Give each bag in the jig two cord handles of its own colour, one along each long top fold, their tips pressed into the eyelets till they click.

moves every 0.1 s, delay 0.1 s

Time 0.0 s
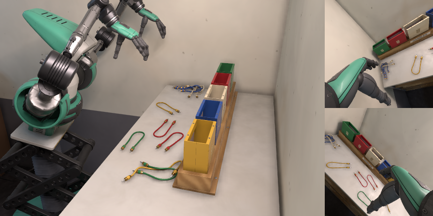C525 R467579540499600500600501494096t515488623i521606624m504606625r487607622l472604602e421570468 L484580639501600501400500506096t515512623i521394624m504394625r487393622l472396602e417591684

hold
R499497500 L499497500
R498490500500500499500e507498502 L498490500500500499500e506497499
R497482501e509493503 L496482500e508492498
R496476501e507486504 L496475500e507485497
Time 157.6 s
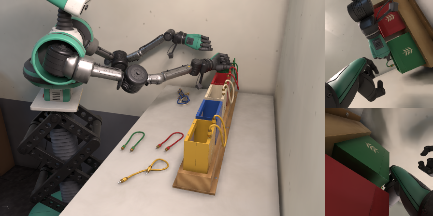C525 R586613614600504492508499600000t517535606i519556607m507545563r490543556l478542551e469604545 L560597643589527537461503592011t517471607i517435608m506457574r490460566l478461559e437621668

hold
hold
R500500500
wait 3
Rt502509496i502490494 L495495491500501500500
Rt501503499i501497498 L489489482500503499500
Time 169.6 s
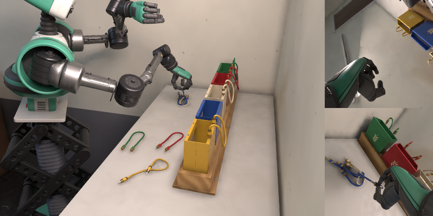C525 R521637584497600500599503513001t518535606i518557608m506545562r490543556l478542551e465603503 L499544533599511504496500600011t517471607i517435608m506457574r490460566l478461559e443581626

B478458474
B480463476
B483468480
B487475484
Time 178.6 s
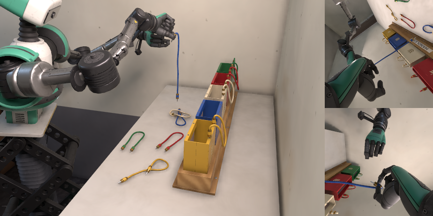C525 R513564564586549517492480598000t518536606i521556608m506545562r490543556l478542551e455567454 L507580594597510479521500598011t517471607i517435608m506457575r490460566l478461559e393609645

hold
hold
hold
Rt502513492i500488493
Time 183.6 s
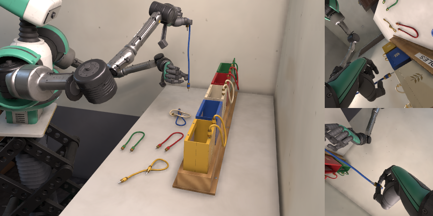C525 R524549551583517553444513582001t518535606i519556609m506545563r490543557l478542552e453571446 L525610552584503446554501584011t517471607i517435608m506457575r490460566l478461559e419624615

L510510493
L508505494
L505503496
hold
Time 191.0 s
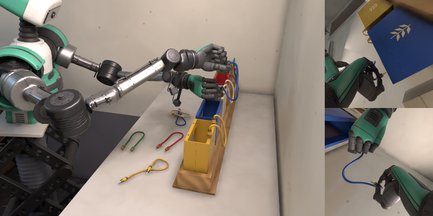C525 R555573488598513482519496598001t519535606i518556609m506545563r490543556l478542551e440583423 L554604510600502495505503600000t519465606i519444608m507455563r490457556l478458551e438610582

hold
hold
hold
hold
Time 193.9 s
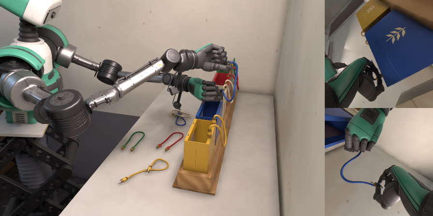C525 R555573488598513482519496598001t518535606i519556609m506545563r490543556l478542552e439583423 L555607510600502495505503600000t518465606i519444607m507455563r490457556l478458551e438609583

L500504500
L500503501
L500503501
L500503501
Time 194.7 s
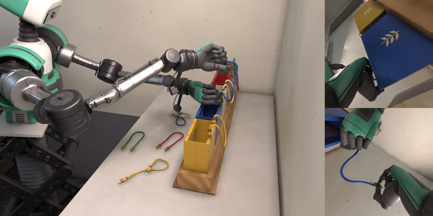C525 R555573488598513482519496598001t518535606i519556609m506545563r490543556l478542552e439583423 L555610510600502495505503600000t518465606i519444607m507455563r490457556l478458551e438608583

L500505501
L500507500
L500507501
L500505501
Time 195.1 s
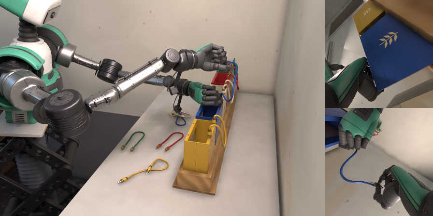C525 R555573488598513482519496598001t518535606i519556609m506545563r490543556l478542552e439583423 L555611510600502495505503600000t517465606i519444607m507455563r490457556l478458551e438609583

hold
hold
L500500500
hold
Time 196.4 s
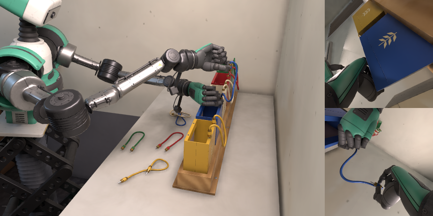C525 R555573488598513482519496598001t518535606i519556609m506545563r490543556l478542552e439583423 L555611510600502495505503600003t518466606i518442608m507455563r490457556l478458551e438609583

Lt500503500i500498499
L499499500t500506500i499493499m500501504r500501502l500501501
Lt500504500i499492500m500501507r500501504l501502505
Lt500501500i499495500m500501507l500501503
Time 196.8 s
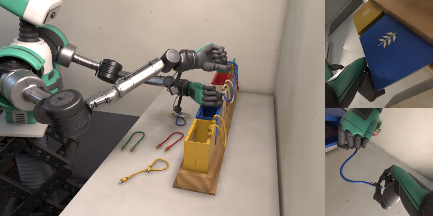C525 R555573488598513482519496598001t518535606i519556609m506545563r490543556l478542552e439583423 L555611510600502495505503600011t518472606i518436607m507456567r490458558l478459553e438609583

Lm500500506r500502506l501501506
L497499499i500501500m500500504
L492499500r500501505l501501504e498504508
L488498501m500500502r500500502e495511509
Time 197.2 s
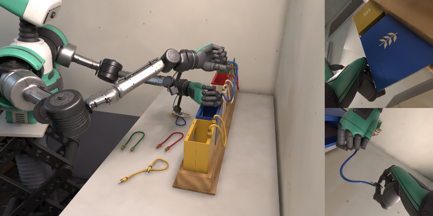C525 R555573488598513482519496598001t518535606i519556609m506545563r490543556l478542552e439583423 L554611510600502495505503600010t518471606i518435607m507457573r490460564l479460558e438609585

L486498502r500500502e491518506
R499502500 L483497506e486525505
R497510501 L474494516
R495520502500500501500 L469493527
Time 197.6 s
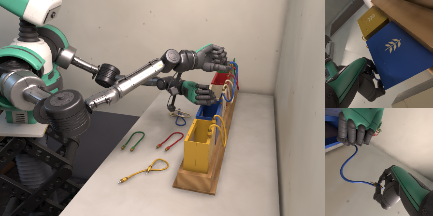C525 R555575488598513482519496598001t518535606i519556609m506545563r490543556l478542552e439584423 L546610513600503495505503600010t518471606i518435607m507457574r490460566l479461559e432619588

R493528504 L475493532
R493533504500500501500 L485495528
R493537504 L493497520
R494537503500500501500 L498499512
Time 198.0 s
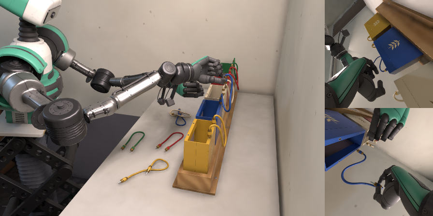C525 R552588490597514482519497598001t518535606i519556609m506545563r490543556l478542552e437591422 L538608525600502495505503600010t518471606i518435607m507457574r490460566l479461559e426625599

R494537503500500501500 L500499506
R495535503500500501500
R496531503500500501500
R497524502500500501500
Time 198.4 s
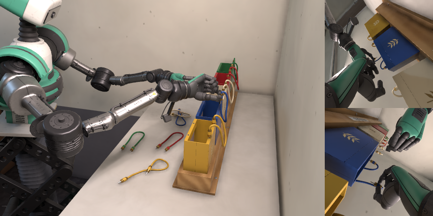C525 R550603491597516482519497598001t518535606i519556609m506545563r490543556l478542552e435599422 L538608526600502495505503600010t518471606i518435607m507457574r490460566l479461559e426624600

R498517501500500501500
R499510500
R500505500
hold
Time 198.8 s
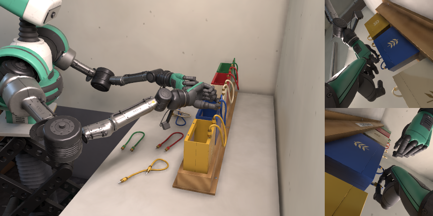C525 R549608491597517482519497598001t518535606i519556609m506545563r490543556l478542552e434602423 L538608526600502495505503600010t518471606i518435607m507457574r490460566l479461559e426624600

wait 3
R499500499
R497501499
R496502498
R497502499
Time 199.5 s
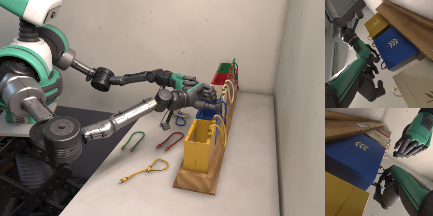C525 R549609491597517482519497598001t518535606i519556609m506545563r490543556l478542552e433602422 L538608526600502495505503600010t518471606i518435607m507457574r490460566l479461559e426624600

R499503499
R500503500
R501503500
R501503500
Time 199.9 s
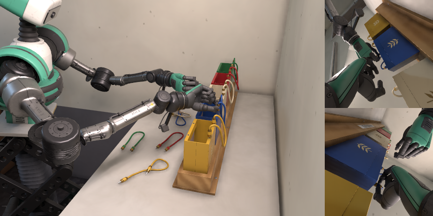C525 R549610490597517482519497598001t518535606i519556609m506545563r490543556l478542552e433603422 L538608526600502495505503600010t518471606i518435607m507457574r490460566l479461559e426624600

R501503499
R500504499
R500504500
R500505500t501505498i501495498
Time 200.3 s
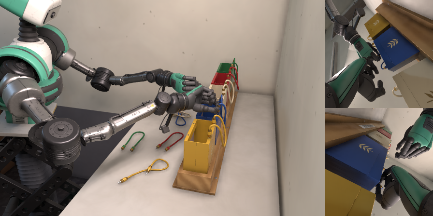C525 R549611490597517482519497598001t518535606i519557609m506545563r490543556l478542552e433604422 L538608526600502495505503600010t518471606i518435607m507457574r490460566l479461559e426624600

R500505500t502506497i501494497
R500504500t502507496i501493496l500500499
R500504500t501508496i501492496
Rt501509495i501491495
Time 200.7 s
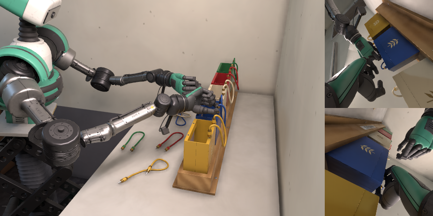C525 R549613490597517482519497598001t518535606i518557609m506545563r490543556l478542551e433605422 L538608526600502495505503600010t518471606i518435607m507457574r490460566l479461559e426624600

Rt502510495i502490495m500500499
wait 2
R501502499t501507497i501493496
R499501499t500502499i500498499
R491496500t500499500i500501500
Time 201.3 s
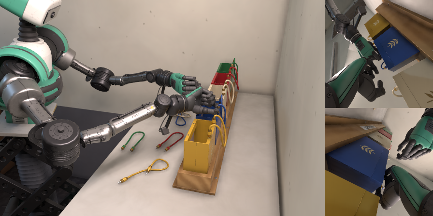C525 R549613490597517482519497598000t517535606i518556609m506545562r490543556l478542551e433605422 L538608526600502495505503600010t518471606i518435607m507457574r490460566l479461559e426624600

R481489499500500501500t500498500i500502500
R472476496499497504500t500498500i500502500
R467468493497495507500t500495500i499506499m500499503r500499502l500499501
R469468490496493512500t500494501i499507499m500499507r500500504l501497503
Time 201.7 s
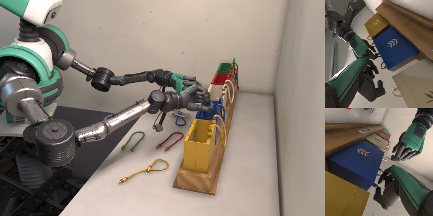C525 R540606489597520484516499599004t517533606i518559609m506545562r490543556l478542551e428596415 L539608526600502495505503600010t518471606i518435607m507457574r490460566l479461559e426624600

R473474489495492515500t500497500m500498507r500499504l500499504 L499500500
R476477488495491516500m500500506r500498506l501499503
R476480488495490516500m500500505r500498505l501500505
R474481488495490516500m500501504r500499504
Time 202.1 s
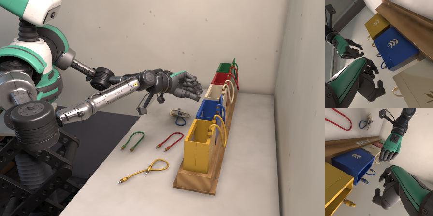C525 R529597485592538493504508600010t517529606i517565608m506543571r490541562l478540555e422582409 L538608526600502495505503600010t518471606i518435607m507457574r490460566l479461559e425625600

R473484487495490517500t500500501l500500504
R472488486495490517500r500500502
R472492486495490516500m500500501
R472498485495490516500
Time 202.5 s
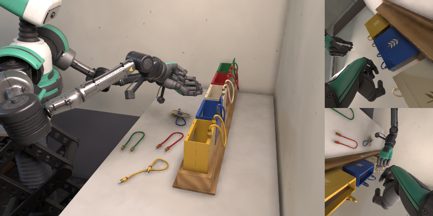C525 R517592480582557502488514598010t518529607i517565608m506544574r490540566l478539559e419579407 L538608526600502495505503600010t518471606i518435607m507457574r490460566l479461559e425625600

R473503485495490516500
R474508485495491516500
R475512486495491516500
R477515487495491516500
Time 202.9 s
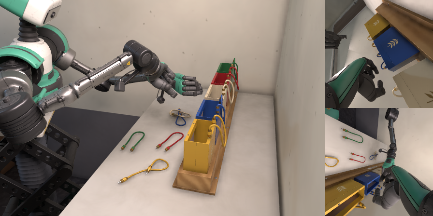C525 R505595474567574507471517594010t518529607i517565608m506543574r490540566l478539560e417578406 L538608526600502495505503600010t518471606i518435607m507457574r490460566l479461559e425625600

R479518488495490516500
R480521490494490516500
R482522490494491516500
R483523491494491516500
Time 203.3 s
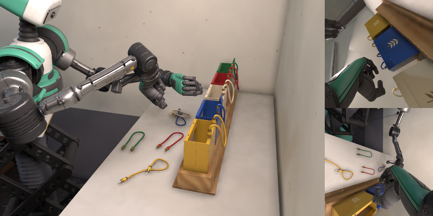C525 R496603470548587509454516588010t518529607i517565608m506543574r490540566l478539560e418579407 L538608526600502495505503600010t518471606i518435607m507457574r490460566l479461559e425625600

R484524492495491516500
R485525492495491516500
R486526492495491516500
R486528494494490516500e513504508
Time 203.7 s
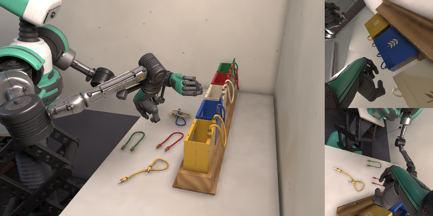C525 R488614466526596507440510579010t518529607i517565608m506543574r490540566l478539560e423581409 L538608526600502495505503600010t518471606i518435607m507457574r490460566l479461559e425625600

R487529494494490515500e513504508
R486533493495492514500
R484539493496493512500
R482544493498496508500
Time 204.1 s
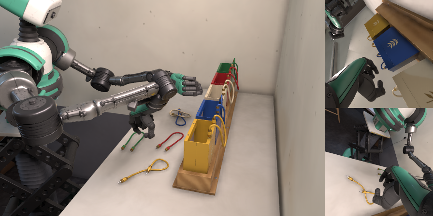C525 R481630462503600501428501570010t518529607i517565608m506543574r490540566l478539560e426584412 L538608526600502495505503600010t518471606i518435607m507457574r490460566l479461559e426625600

R482546493499498503500
R485541494
R490532496
R494522498
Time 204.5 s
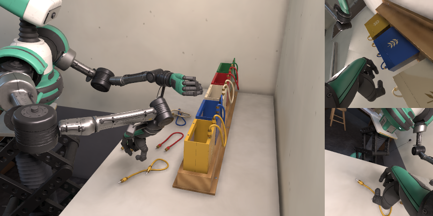C525 R475646460500600500427500568010t518529607i517565608m506543574r490540566l478539560e423588410 L538608526600502495505503600010t518471606i518435607m507457574r490460566l479461559e426625600

R497514499
R499507500
hold
hold
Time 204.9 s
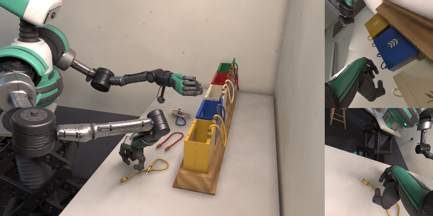C525 R474651460500600500427500568010t518529607i517565608m506543574r490540566l478539560e422589410 L538608526600502495505503600010t518471606i518435607m507457574r490460566l479461559e426625600

hold
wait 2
R495504495500502500500
R489508491500504500500
R486513489500504500500
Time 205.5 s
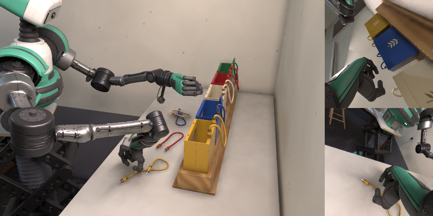C525 R472653458500600500429500570010t518529607i517565608m506543574r490540566l478539560e420589408 L538608526600502495505503600010t518471606i518435607m507457574r490460566l479461559e426625600

R487516490500504500500
R492517493
R496515497
R499512499
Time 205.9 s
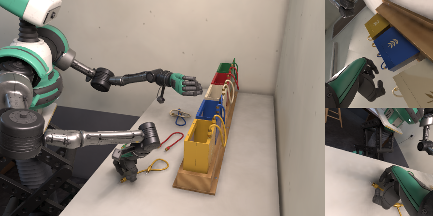C525 R468660455500600500432500573010t518529607i517565608m506543574r490540566l478539560e417589406 L538608526600502495505503600010t518471606i518435607m507457574r490460566l479461559e426625600

R500508500
R500504500
hold
hold
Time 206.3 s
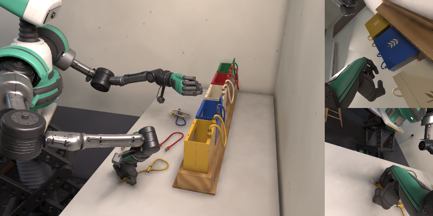C525 R468661455500600500431500573010t518529607i517565607m506543574r490540566l478539560e417589407 L538608526600502495505503600010t518471606i518435607m507457574r490460566l479461559e426625600

hold
Rt500505500i501495501
hold
R500501500
Ri500495500
R500501499i500495500
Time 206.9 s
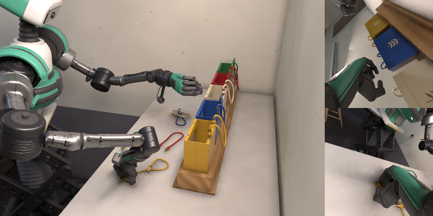C525 R468661455500600500431500573004t518534607i518561608m506543574r490540566l478539560e417589407 L538608526600502495505503600010t518471606i518435607m507457574r490460566l479461559e426625600

Rt500501500i500495500
Rt500498499i500500499
Rt500501498i500498498m500500499r500500499l501500499
Rt501504497i501496498m500500497r500500497l501500497
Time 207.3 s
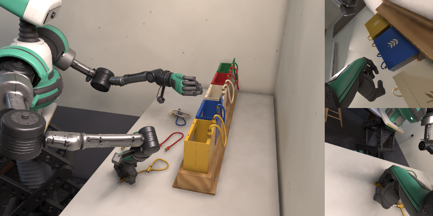C525 R468661455500600500431500573003t517533606i518558607m506543574r490540566l478539560e417589407 L538608526600502495505503600010t518471606i518435607m507457574r490460566l479461559e426625600

Rt501505498i501495498
Rt501505498i501495498m500500497r500500497
Ri501495498m500500497r500500497l501500498
Rt500505498m500500497l501500498
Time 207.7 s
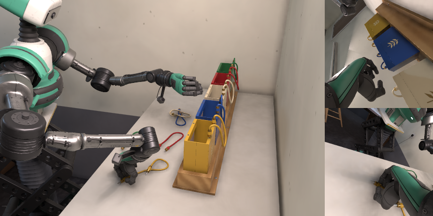C525 R468661455500600500431500573001t518534605i519557606m506543571r490540563l479540557e417589407 L538608526600502495505503600010t518471606i518435607m507457574r490460566l479461559e426625600

R500501500m500500497r500500497l500500498
Rt500505498m500500497r500500497l500500498
hold
Rm500500497r500501497l500501498
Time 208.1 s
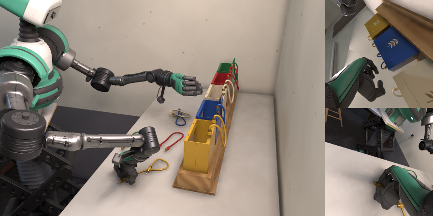C525 R468661455500600500431500573000t518535605i519557606m506543566r490540559l479540554e417589407 L538608526600502495505503600010t518471606i518435607m507457574r490460566l479461559e426625600

hold
hold
Rm500501498r499501499l500501499
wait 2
Rr500502499l500501499
Re497506500
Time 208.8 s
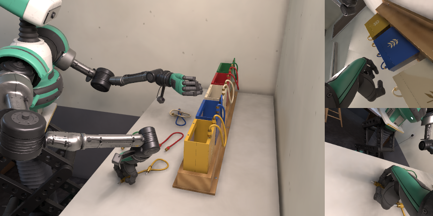C525 R468661455500600500431500573001t518535605i519557606m506545563r490542557l478541552e417589407 L538608526600502495505503600010t518471606i518435607m507457574r490460566l479461559e426625600

Re497511501
Re496513501
Re497513501
Re496513501
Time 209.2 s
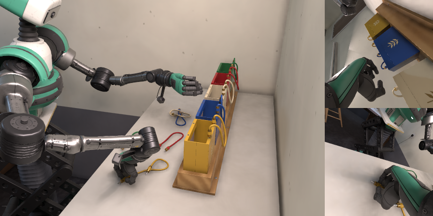C525 R468661455500600500431500573001t518535605i519557606m506545563r490543556l478542551e415594407 L538608526600502495505503600010t518471606i518435607m507457574r490460566l479461559e425625600

Re496514502
R500501501e496515503
Re496517504
Re496519504
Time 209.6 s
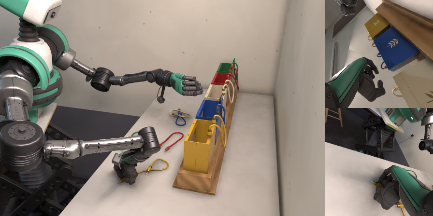C525 R468661455500600500431500573001t518535606i519557606m506545563r490543556l478542551e414600408 L538608526600502495505503600010t518471606i518435607m507457574r490460566l479461559e425624600

Re495520505
Re495522507
hold
hold
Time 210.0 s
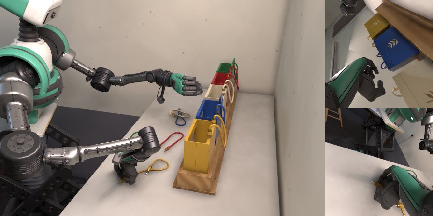C525 R468662455500600500431500573001t518535605i519557606m506545563r490543556l478542551e412607410 L538608526600502495505503600010t518471606i518435607m507457574r490460566l479461559e425624600

hold
R501497499t501507497i500494498
R501492499t502511495i502490496m500500501r500500501l501499501
R501485500t502513494i502488494 L500500500
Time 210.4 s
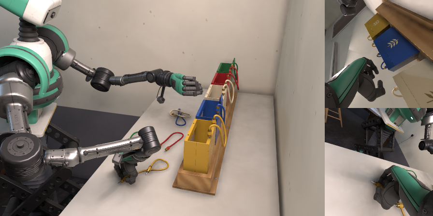C525 R469660454500600500431500573000t518535606i519556607m506545563r490543556l478542551e412607410 L538608526600502495505503600010t518471606i518435607m507457574r490460566l479461559e425625600

R501478501t502514493i502487493m500501500
R504468503i499487492r500500499l500500499
R507460504500500499500
R509455506502501495500e505485496
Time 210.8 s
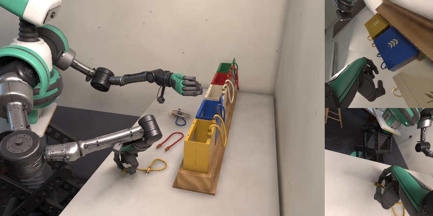C525 R470648456500600500431500573000t517536606i520556608m506545563r490543556l478542551e414605410 L538608526600502495505503600010t518471606i518435607m507457574r490460566l479461559e425624600

R510453507505502491500e500480492
R510454508507502487500
R510456508509502485500
R511458509509503484500
